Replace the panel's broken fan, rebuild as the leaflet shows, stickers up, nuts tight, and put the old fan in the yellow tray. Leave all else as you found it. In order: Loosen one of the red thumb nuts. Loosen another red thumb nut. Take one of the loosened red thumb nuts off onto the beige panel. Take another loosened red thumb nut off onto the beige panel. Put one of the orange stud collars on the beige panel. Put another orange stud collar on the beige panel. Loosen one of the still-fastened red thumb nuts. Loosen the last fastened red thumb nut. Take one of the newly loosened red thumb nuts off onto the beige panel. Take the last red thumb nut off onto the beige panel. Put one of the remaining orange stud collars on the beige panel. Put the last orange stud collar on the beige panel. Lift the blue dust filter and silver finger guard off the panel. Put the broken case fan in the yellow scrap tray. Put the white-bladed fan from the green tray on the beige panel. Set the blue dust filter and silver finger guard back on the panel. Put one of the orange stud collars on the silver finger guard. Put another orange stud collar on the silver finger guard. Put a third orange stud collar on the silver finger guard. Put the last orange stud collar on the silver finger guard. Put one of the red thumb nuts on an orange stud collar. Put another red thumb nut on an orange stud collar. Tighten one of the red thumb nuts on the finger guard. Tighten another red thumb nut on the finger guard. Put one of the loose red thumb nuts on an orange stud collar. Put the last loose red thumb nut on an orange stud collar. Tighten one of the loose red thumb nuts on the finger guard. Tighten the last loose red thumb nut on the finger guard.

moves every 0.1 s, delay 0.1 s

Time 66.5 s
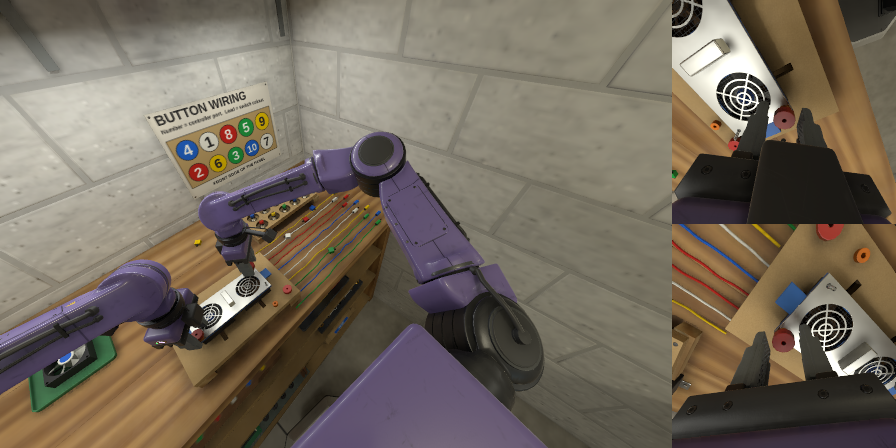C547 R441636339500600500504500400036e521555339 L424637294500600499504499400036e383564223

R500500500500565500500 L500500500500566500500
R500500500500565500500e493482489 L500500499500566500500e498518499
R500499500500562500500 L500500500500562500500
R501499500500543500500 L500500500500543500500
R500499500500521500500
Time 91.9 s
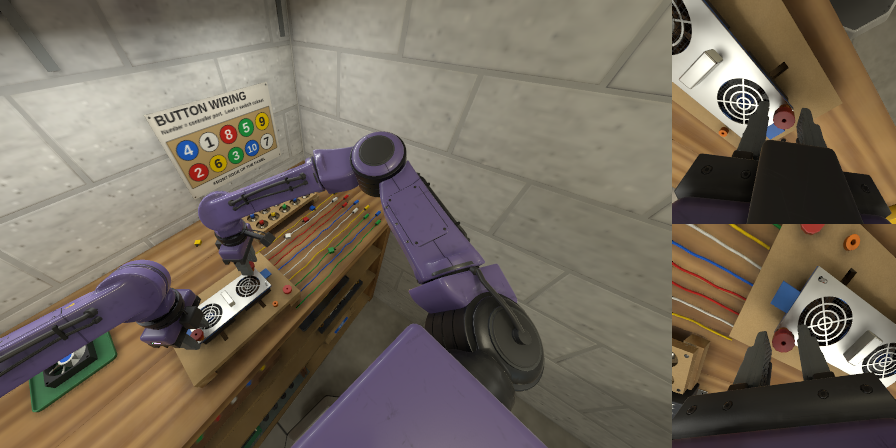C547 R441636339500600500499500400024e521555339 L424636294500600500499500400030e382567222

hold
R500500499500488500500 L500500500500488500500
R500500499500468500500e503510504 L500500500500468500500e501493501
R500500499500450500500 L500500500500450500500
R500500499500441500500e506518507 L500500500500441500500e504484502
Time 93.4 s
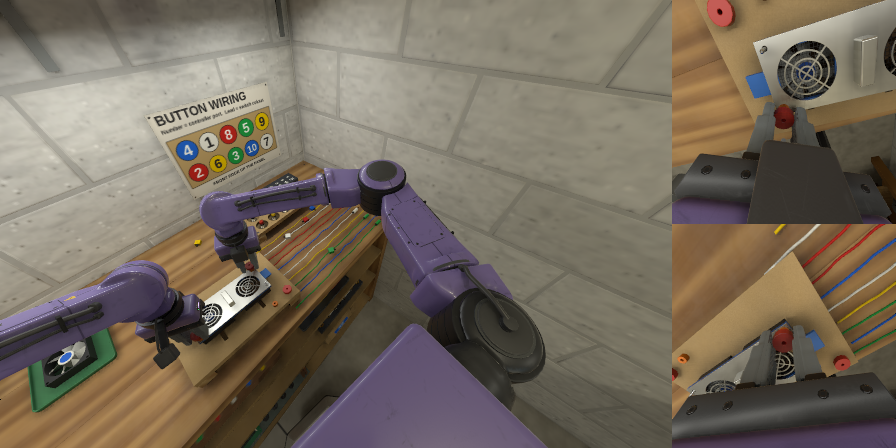C547 R441636339500600500585500553024e525572344 L423637294500600500585500553023e389547225

R499499500500438500500e501517501 L500500500500439500500e513481505
R499499499500438500500 L500500500500439500500e514480505
R500500499500438500500 L500500500500438500500e515480506
R500500499500439500500 L500500500500438500500
R500500499500450500500 L500499500500450500500e516482505
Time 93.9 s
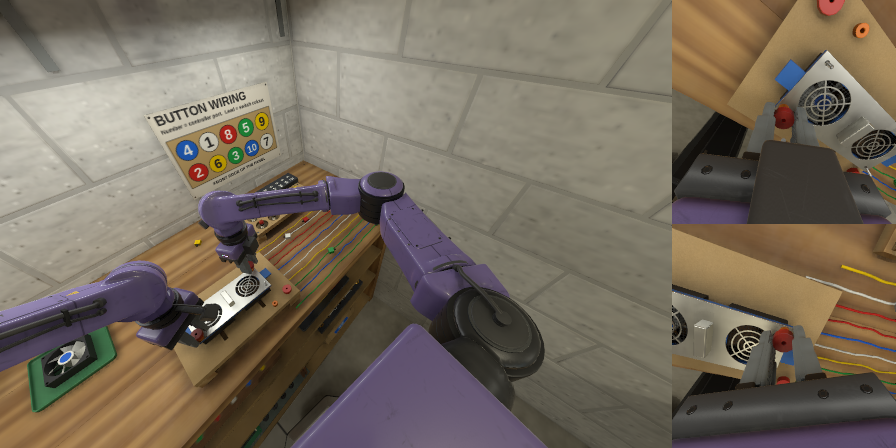C547 R441636339500600500505500600024e525579344 L423637294500600500505500600023e396538227

R499497499500470500500 L500497500500471500500
R499495499 L500494500500489500500
R499492499 L500490500
R500492499 L500491500
L500494500
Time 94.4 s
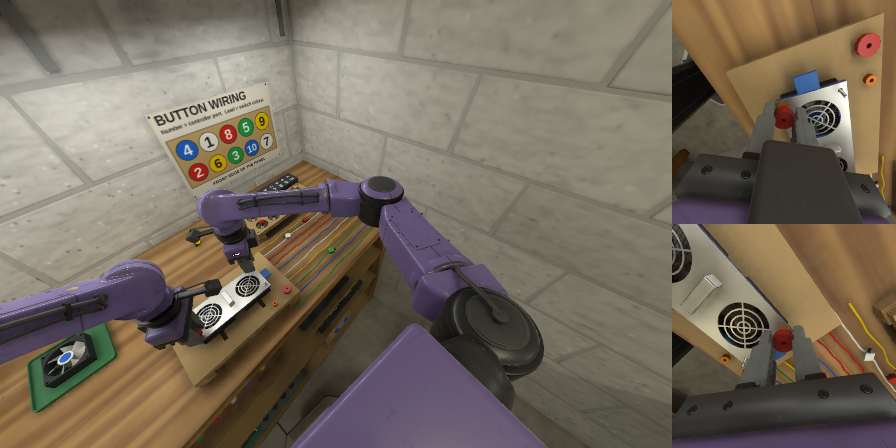C547 R441634339500600500469500595024e525580344 L424635294500600500470500595023e399534227

R501498500
hold
L500500500
hold
hold
R499500508500507500500 L501500491500503500500
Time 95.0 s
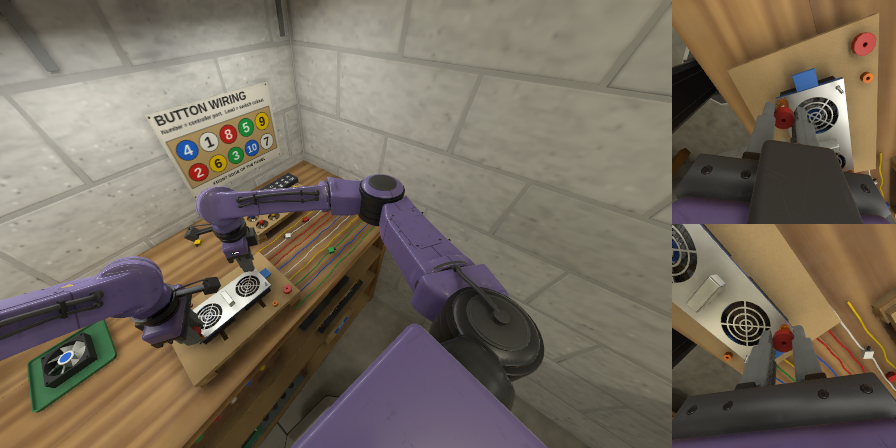C547 R441633339500600500470500595024e525579344 L424633294500600500470500595023e399534227

R498500518500515500500 L502500482500506500500e494498487
R496500529500523500500e496499499 L503500472500509500500e491498479
R495501533500528500500e495500498 L503501468500511500500e490498476
R496507528500531500500e495501498 L502507472500513500500e491502482
R498514519500532500500e497502499 L502514481500513500500e492507492
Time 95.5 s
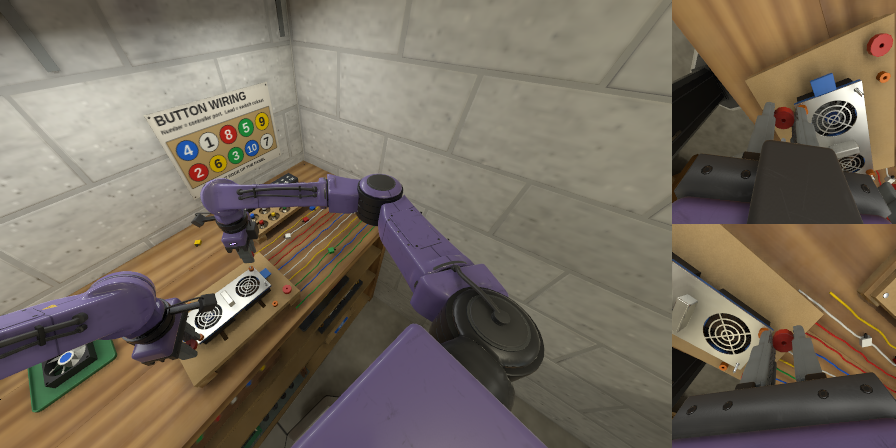C547 R440633348500600500494500600024e524578344 L424633286500600500479500598023e396533220

R499524510501528500500e498506499 L501524490499511500500e493512505
R500530505501523500500e499511499 L500530496499509500500e494515512
R500529501500514500500 L500529499e496514514
R500523500 L500522500e498511511
R500513499 L500513500e499506507
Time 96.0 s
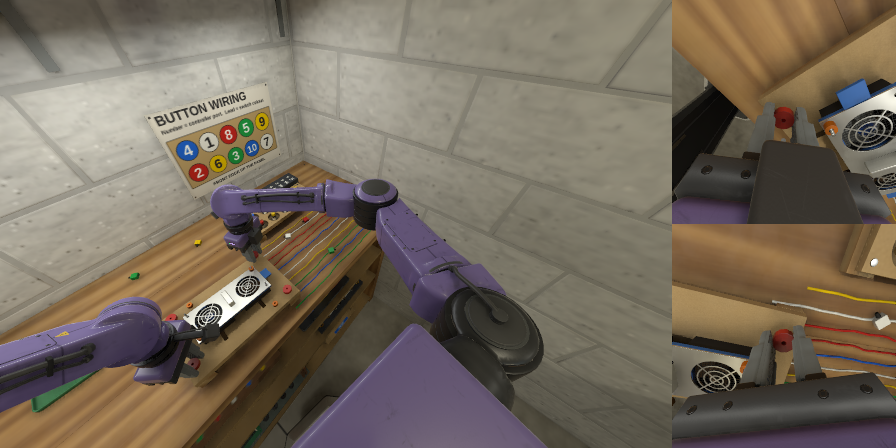C547 R440643353501600500533500594024e522582343 L425643280500600499495501600023e393538221

R500507499 L500508500e500503504
R500503500 Le500502502
hold
hold
hold
hold
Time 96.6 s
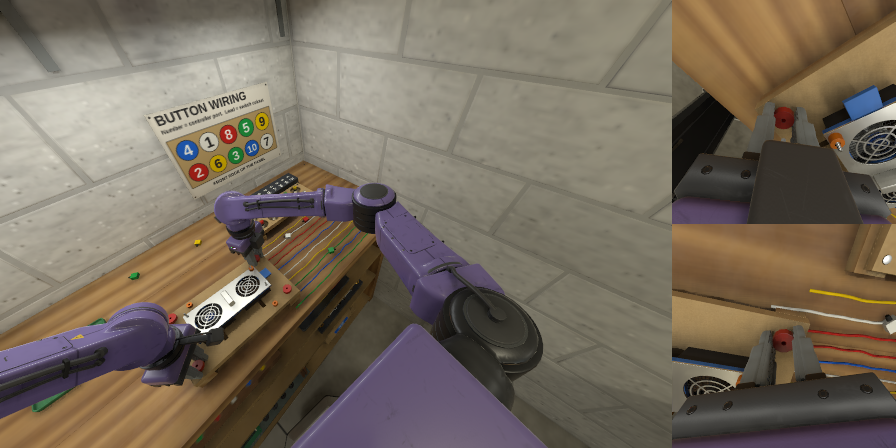C547 R440647353500600500534500594024e522583343 L425647281500600500496500600023e393540224

R500500500500500500513 L500500500501500500513
hold
hold
hold
R500494500 L501494500
R500485500 L501484500
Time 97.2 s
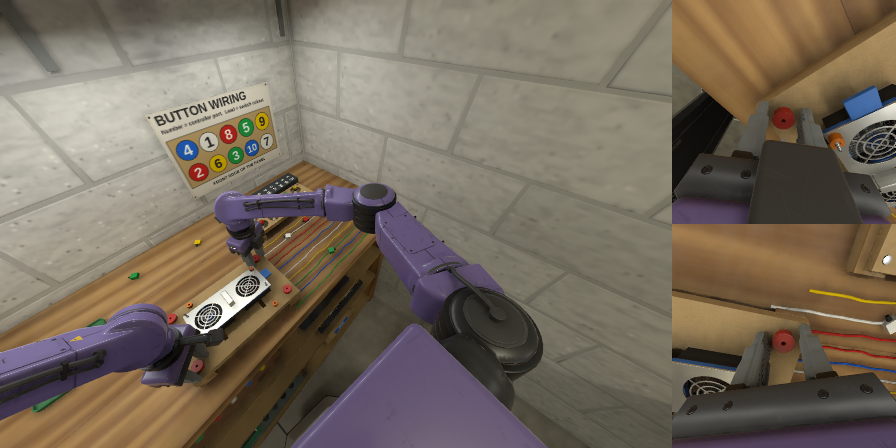C547 R440647353500600500534500594037e522583343 L425647281500600500495500600036e393539223

R501476500501503500500 L500476500500502500500
R501471499500509500500 L500472499499504500500e501490486
R501472497500516500500 L500473501499506500500e500493488
R500476494500522500500 L500476505500509500500e500496492
R501484486500525500492 L499483514500510500492e500500502
